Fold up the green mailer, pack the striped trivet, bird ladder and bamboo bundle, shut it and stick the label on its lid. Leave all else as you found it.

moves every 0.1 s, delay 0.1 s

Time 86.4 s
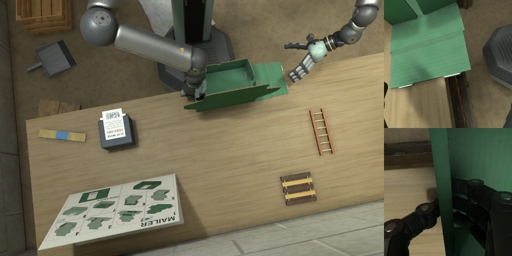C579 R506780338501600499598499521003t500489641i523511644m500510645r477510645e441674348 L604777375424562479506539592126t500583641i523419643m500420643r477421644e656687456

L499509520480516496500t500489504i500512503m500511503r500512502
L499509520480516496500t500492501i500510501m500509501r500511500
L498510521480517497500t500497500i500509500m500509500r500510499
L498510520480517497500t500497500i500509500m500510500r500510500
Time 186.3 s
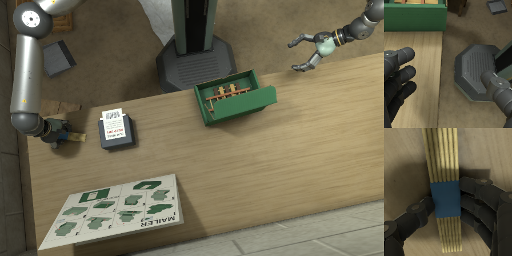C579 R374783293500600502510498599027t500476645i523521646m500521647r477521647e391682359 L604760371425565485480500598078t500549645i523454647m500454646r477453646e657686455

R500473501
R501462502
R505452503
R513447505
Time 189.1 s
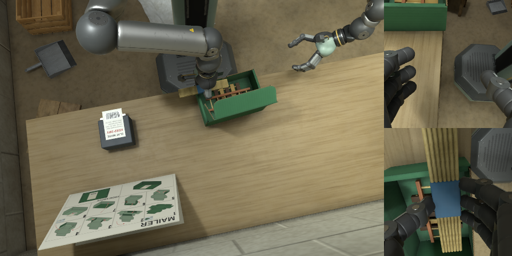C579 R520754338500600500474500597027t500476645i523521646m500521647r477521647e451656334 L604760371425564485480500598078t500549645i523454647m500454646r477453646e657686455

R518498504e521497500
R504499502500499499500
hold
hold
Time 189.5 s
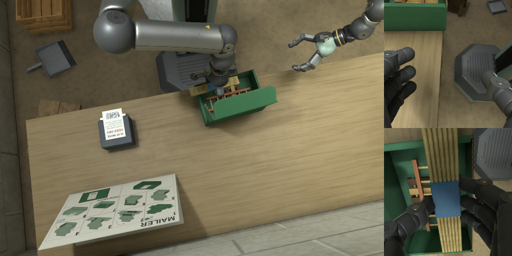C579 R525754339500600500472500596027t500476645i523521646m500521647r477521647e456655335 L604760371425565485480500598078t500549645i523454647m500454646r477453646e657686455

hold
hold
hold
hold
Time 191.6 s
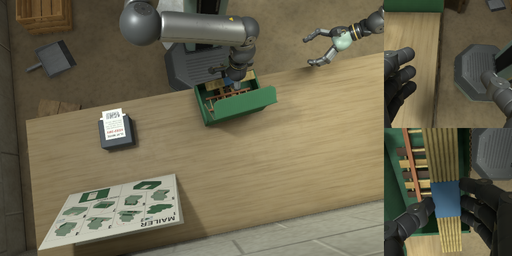C579 R540754345500600500472500596027t500476645i523521646m500521647r477521647e470655340 L619760377425564485480500598078t500549645i523454647m500454646r477453646e672686461

R500505495 L499499501
R503511488
R504517482
R503521479
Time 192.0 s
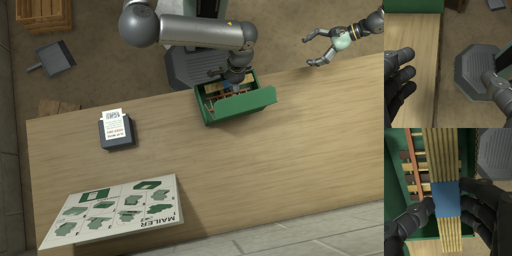C579 R541758341500600500472500596027t500476645i523521646m500521647r477521647e472658339 L619760377425565485480500598078t500549645i523454647m500454646r477453646e672686461

R501523483
R500524490t500517494m500489496r500489496
R499523496
R499522498
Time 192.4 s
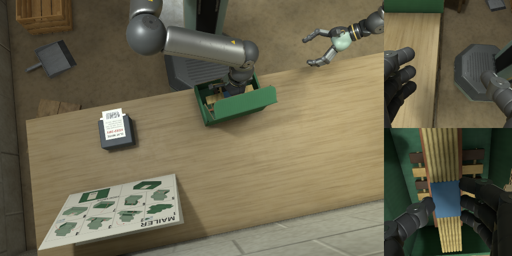C579 R542768334500600500472500596026t500476645i523521646m500520647r477521647e475665337 L619760376425565485480500598078t500549645i523454647m500454646r477453646e672686461

R499518499
R500513500
R499506501
hold
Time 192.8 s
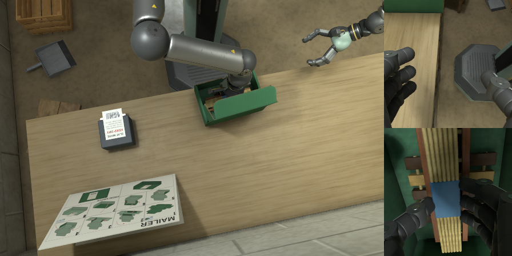C579 R542775334500600500472500596026t500476645i523520646m500520647r477520646e476669337 L619760377425565485480500598078t500549645i523454647m500454646r477453646e672686461

hold
hold
R499500500
R499502500
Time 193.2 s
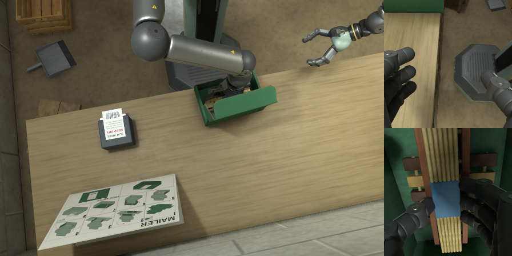C579 R542776334501600500472500596026t500476645i523520646m500520647r477520646e476669337 L619760377425565485480500598078t500549645i523454647m500454646r477453646e672686461

R499503501
R499504501
R499504501
R499504501
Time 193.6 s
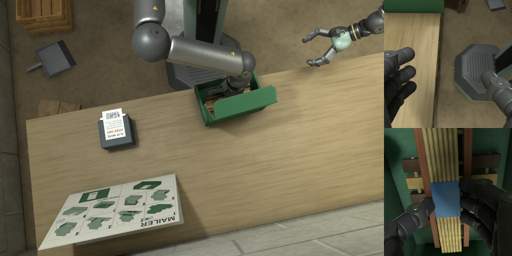C579 R542777334501600500472500596026t500476645i523520646m500520647r477520646e476671337 L619760377425565485480500598078t500549645i523454647m500454646r477453646e672686461

R499499501
hold
hold
hold
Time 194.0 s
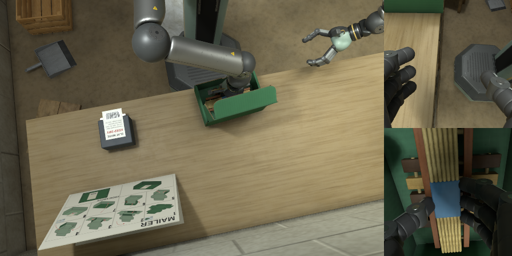C579 R542777334501600500472500596026t500476645i523520646m500520647r477520646e476671337 L619760377425565485480500598078t500549645i523454647m500454646r477453646e672686461

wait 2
Rt500512496i500493498m500493498r500493498
Rt500504499i500498499m500498499r500498499
Rt500499500i500501500m500501500r500501500
hold
Ri500501500m500501500r500501500
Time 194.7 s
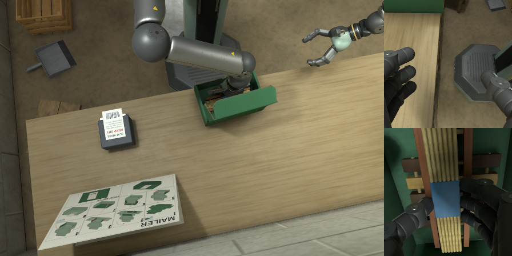C579 R542777334501600500472500596030t500474645i523522646m500522647r477522646e476671337 L619760377425565485480500598078t500549645i523454647m500454646r477453646e672686461

Rt500499500i500501500m500501500r500501500
Rt500497500i500504500m500504500r500504500
Rt500493500i500508500m500510500r500508500
Rt500490500i500511500m500514500r500510500
Rt500493500i500508500m500514500
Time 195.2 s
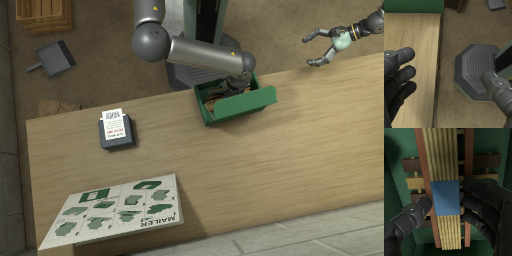C579 R542777334501600500472500596043t500469645i523529647m500529647r477529647e476671337 L619760377425565485480500598078t500549645i523454647m500454646r477453646e672686461

R499500501t500496500m500511499
Rt500499500m500502500
Rm500497500
R499499501m500495500
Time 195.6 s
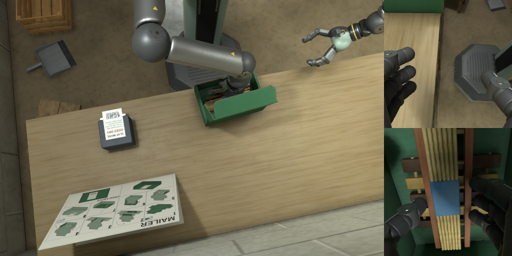C579 R542777334501600500472500596054t500465645i523533647m500537646r477533646e476671337 L619760377425565485480500598078t500549645i523454647m500454646r477453646e672686461

R499497501
R499490501m500498500
R499482502500500501500
R499474503
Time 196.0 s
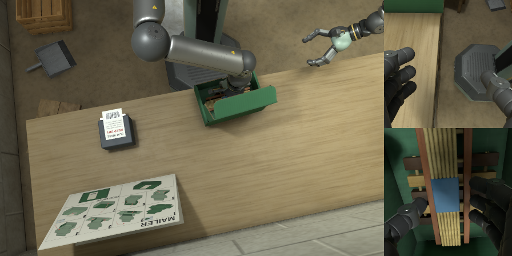C579 R542774334500600500472500596050t500465645i523533647m500533646r477533646e476668337 L619760377425565485480500598078t500549645i523454647m500454646r477453646e672686461

R500470502
R500472502
R500480502
R499490501
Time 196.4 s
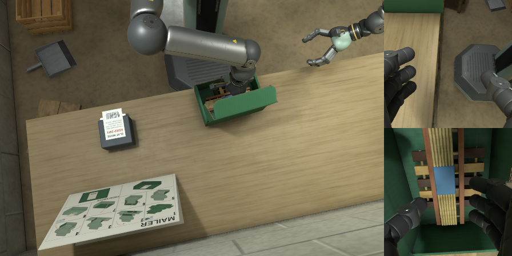C579 R542762335500600500472500596050t500465645i523533647m500533646r477533646e474662338 L619760377425564485480500598078t500549645i523454647m500454646r477453646e672686461

hold
hold
hold
R496492512t500498500i500502500m500502500r500502500 Lt500501500i500498500m500498500r500498500
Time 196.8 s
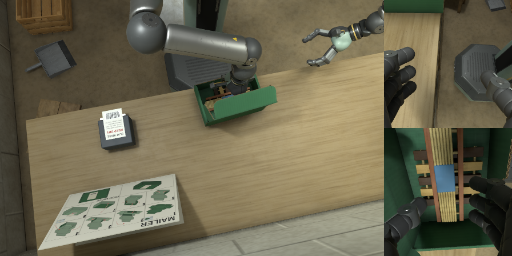C579 R542762335499600500472500596050t500465645i523533647m500533646r477533646e474662338 L619760377425565485480500598078t500549645i523454647m500454646r477453646e672686461

R491484523t500495500i500505500m500505500r500505500e492487503 Lt500505500i500494500m500494500r500495500
R480475528503504500500e484474508 Lt500508500i500491500m500491500r500491500
R469471526508508501500e473473510 Lt500511500i500489500m500489500r500489500
R457471511513514503500 Lt500511500i500489500m500489500r500489500
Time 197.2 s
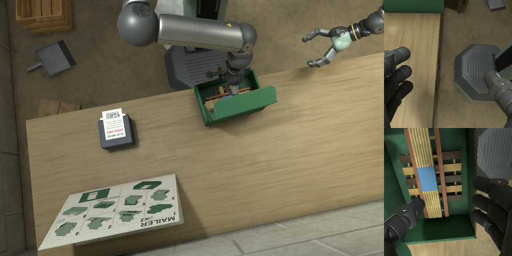C579 R535753345499600505478495597058t500461645i523537647m500538646r477537646e466653341 L619760377425564485480500598092t500555645i523445647m500445647r477445647e672686461

R448474494517519504500e457487511 Lt500511501i500488500m500488500r500489500
R445477486520522504500e459488513 Lt500514500i500489500m500489500r500489500
R446478485521523504500e467487514 Lt500512500i500489500m500489500r500489500
R452481488520522504500e477492510 Lt500510500
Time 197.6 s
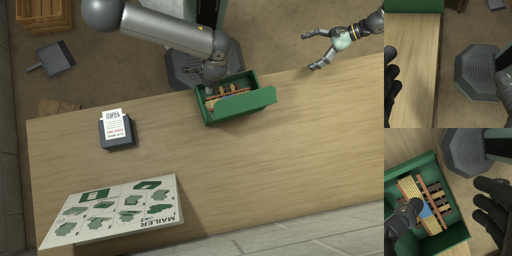C579 R512742341499595532509468594060t500461645i523538646m500538646r477538646e448647346 L618760376425565485480500598122t500570645i523430647m500430647r477430647e672686461

R459484492519522504500e487494507 Li500496500m500496500r500496500
R472492498520522505500e497500501 Lt500503500
R486500503519522505500e501511495 Li500499500m500499500r500499500
R503509511519521504500e500524489
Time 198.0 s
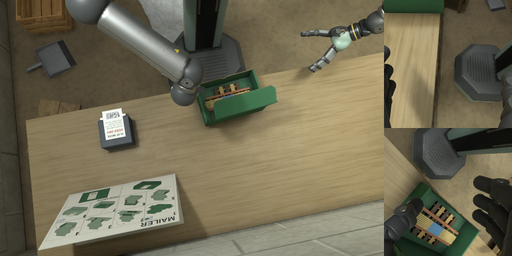C579 R501738340508582557540445574060t500461645i523538646m500538646r477538646e443648348 L619760377425565485480500598126t500576645i523426647m500426646r477426647e672686461

R516517518519521504500
R529523524519521504500
R536527528519521504500
R532523524515518503500
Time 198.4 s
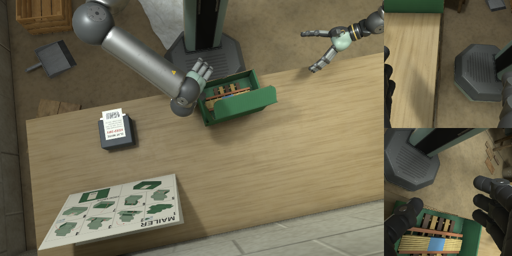C579 R513747349523564574562432539060t500461645i523538646m500538646r477538646e441666342 L619760377425565485480500598126t500576645i523426647m500426646r477426647e672686461

R524517518511514502500
R513509511506508500500
hold
hold
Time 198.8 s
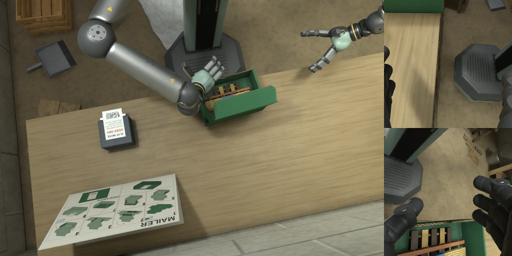C579 R519752354532556576568430523060t500461645i523538646m500538646r477538646e439676342 L619760377425565485480500598126t500576645i523426647m500426646r477426647e672686461

hold
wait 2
L498499501
hold
hold
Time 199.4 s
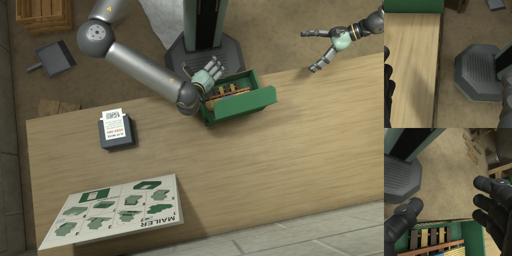C579 R519751354532556576567430523060t500461645i523538646m500538646r477538646e438676342 L618760377425565485480500598126t500576645i523426647m500426646r477426647e672686461

hold
R499497501 L499497501
R499492501e501495499 L498491501e500492498
R499484501e502486499 L498483501e500483498
R499477501e502479499 L499476501e500478498
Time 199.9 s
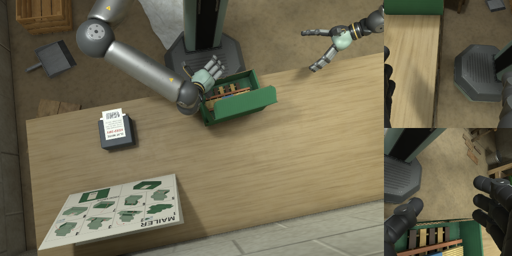C579 R520748354532556576567430523060t500461645i523538646m500538646r477538646e438674342 L618756377425564485480500598126t500576645i523426647m500426646r477426647e672683461

R499473501e501476500 L499472501e500478499
R499476501e501478500 L499475501e500479498
R498478501e501480499 L499478501e500480497
R498480501e502481499 L499479500e500480497
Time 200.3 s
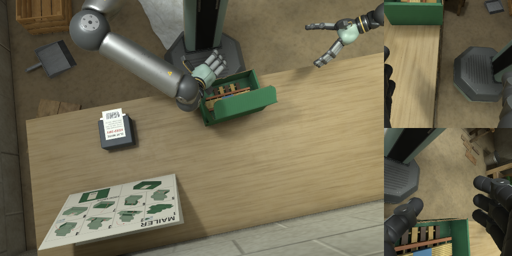C579 R519736354532556576567430524060t500461645i523538646m500538646r477538646e438664342 L618744377425564485480500598126t500576645i523426647m500426646r477426647e671674461

R499479501e502479499 L499479500e500479497
R499480501e503479499 L499480501e501478497
R499485501e503482498 L498484501e501478495
R499493502e503490498 Le501486496
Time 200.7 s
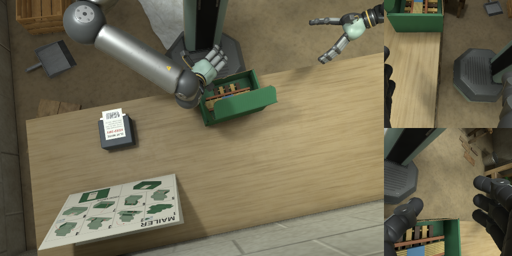C579 R520729354532556576567430524060t500461645i523538646m500538646r477538646e438656342 L618738377425565485480500598126t500576645i523426647m500426646r477426647e672664461

L499498501
hold
hold
hold
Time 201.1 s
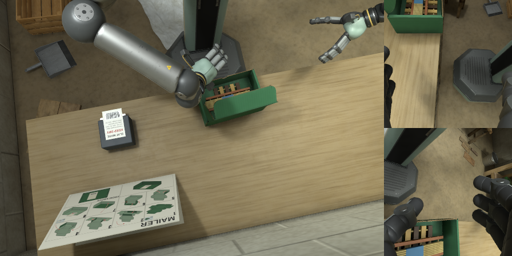C579 R520729354532556576567430523060t500461645i523538646m500538646r477538646e438655342 L618737377425565485480500598126t500576645i523426647m500426646r477426647e672663461

R498499501
B501492500
B502478501
B504466502
B504465501
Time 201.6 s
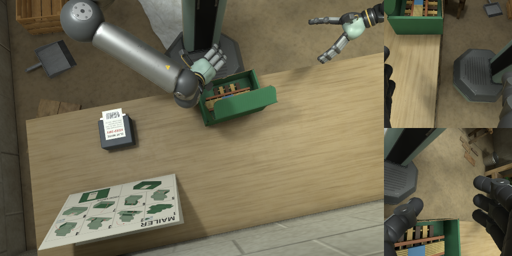C579 R516729353531557576568430524060t500461645i523538646m500538646r477538646e431655339 L614738376425564484480500598126t500576645i523426647m500426646r477426647e664663459

B503476500
hold
hold
hold
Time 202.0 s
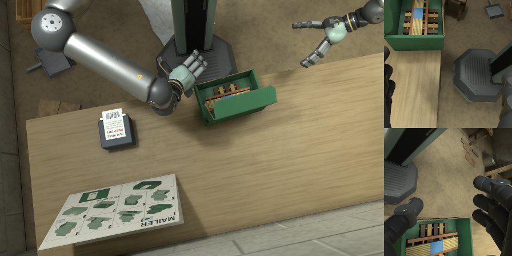C579 R503729349532556576567429523060t500461645i523538646m500538646r477538646e425655337 L602737371426565485480500598126t500576645i523426647m500426646r477426647e658663457

hold
hold
hold
hold
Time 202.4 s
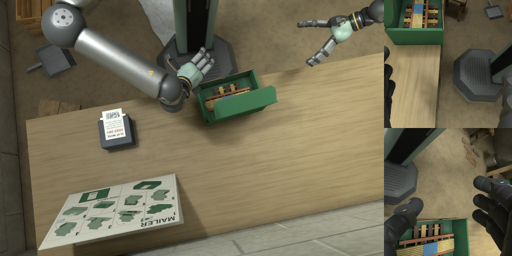C579 R507729350531556576567430524060t500461645i523538646m500538646r477538646e425655337 L606737373425564484480500598126t500576645i523426647m500426646r477426647e658663457

hold
hold
hold
R506502495504505501500
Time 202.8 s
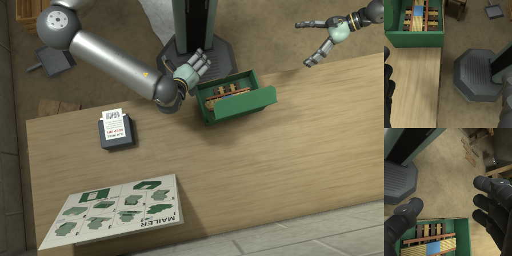C579 R506729350532556576567430524060t500461645i523538646m500538646r477538646e425655337 L605737372425565485480500598126t500576645i523426647m500426646r477426647e658663457

R510506486509511502500
R513508478514516503500
R514508472517520504500
R508505468518522504500
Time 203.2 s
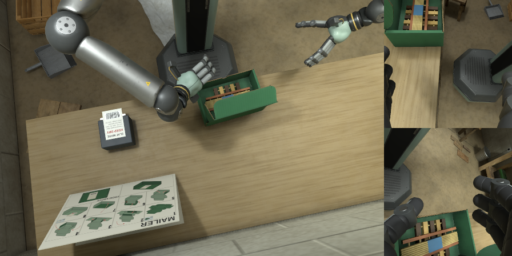C579 R512731342543546578572431500060t500461645i523538646m500538646r477538646e429664336 L605737372425565484480500598126t500576645i523426647m500426646r477426647e658663457

R500502467518522504500
R493499467518521504500
R489498466519522504500
R486497464518522504500
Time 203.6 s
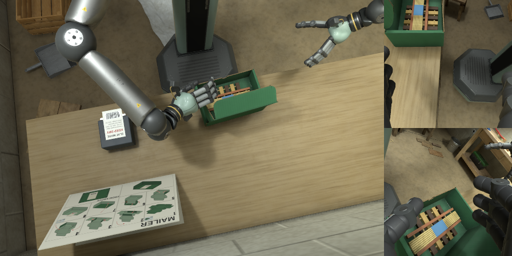C579 R513732327565529571570442459060t500461645i523538646m500538646r477538646e427673337 L605737373425565484480500598126t500576645i523426647m500426646r477426647e658663457

R484496463518522503500
R484494464518522503500
R483495465519521504500
R483495465519521504500e489518510
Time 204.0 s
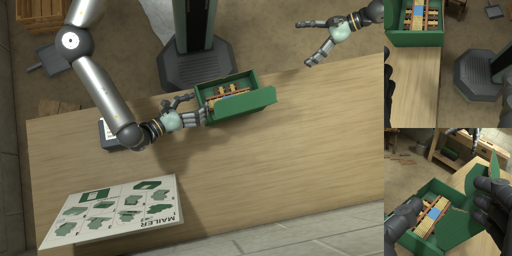C579 R506730308586515550552466421060t500461645i523538646m500538646r477538646e422682341 L605737372425565484480500598126t500576645i523426647m500426646r477426647e658663457

R485495465518521504500e487519513 L499499501
R486495471514518503500
R490496480510513502500
R495497489506508501500
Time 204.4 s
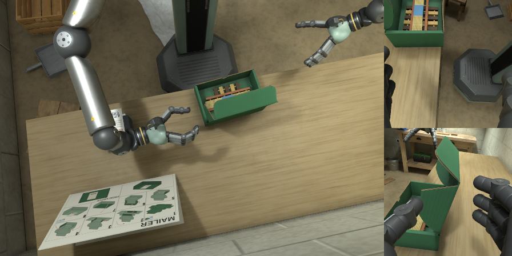C579 R501728294595511529530488405060t500461645i523538646m500538646r477538646e417689346 L605737372425565484480500598126t500576645i523426647m500426646r477426647e658664457

hold
R500499501
hold
hold
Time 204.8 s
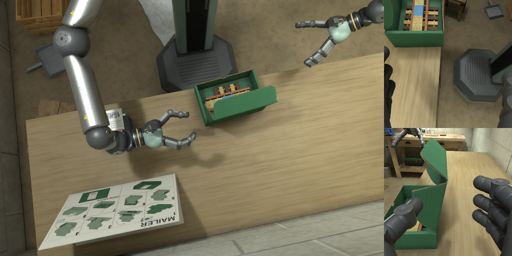C579 R501728293596511527528490404060t500461645i523538646m500538646r477538646e417690347 L605737372425565485480500598126t500576645i523426647m500426646r477426647e658664457

hold
R499499502
R498499503
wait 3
L503499487500499500500
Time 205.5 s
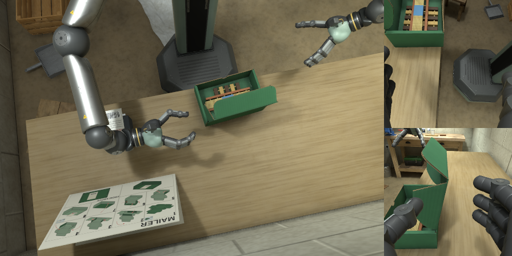C579 R500728294596511527528490404060t500461645i523538646m500538646r477538646e416690347 L605737372425565485480500598126t500576645i523426647m500426646r477426647e658664457

R500499501501500500500 L506499471
R502499500505500501500 L509499455500498500500
R504499500511500502500 L512499444500497500500
R506499500517501503500e509499494 L513499440500496500500
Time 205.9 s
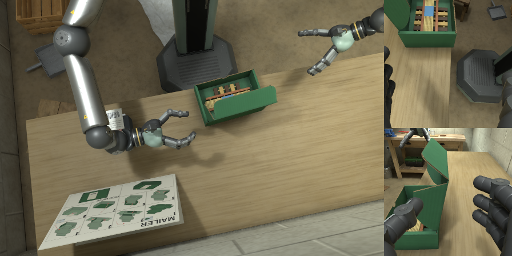C579 R501727293596510527528495404060t500461645i523538646m500538646r477538646e418690346 L609737358425564483477500597126t500576645i523426647m500426646r477426647e659661440

R507499500521501503500e509498495 L512499441499496500500
R508499501523501503500e511499494 L506500441499497500500
R508498501523501504500e514500493 L498502441500497499500
R508499501523501504500e513500494 L484506444
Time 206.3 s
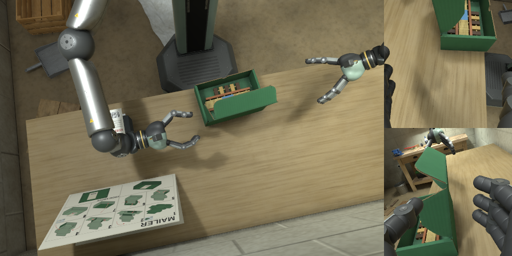C579 R504727293596507529526527407060t500461645i523538646m500538646r477538646e422690344 L613737331426564480473499596126t500576645i523426647m500426646r477426647e655659416

R508499500523501504500e513500494 L472510448499498500500
R508499501523501503500e512502495 L463513452
R509499501522501503500e512503496 L459514457
R514498504520501503500e513507497 L457514460
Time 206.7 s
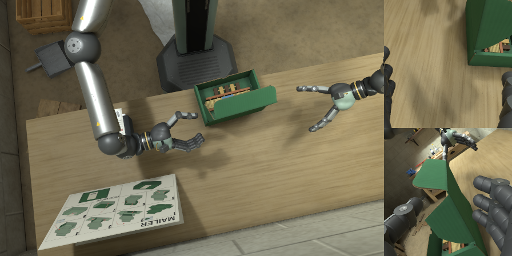C579 R508727292596502529523559422060t500461645i523538646m500538646r477538646e426691343 L601742308426564479472499596126t500576645i523426647m500426646r477426647e646664396

R521498506517501503500e513512500 L457516464
R528500509510500502500e511515502 L456518471
R531499511e510517505 L455521480
R532498513e510519506 L456522488
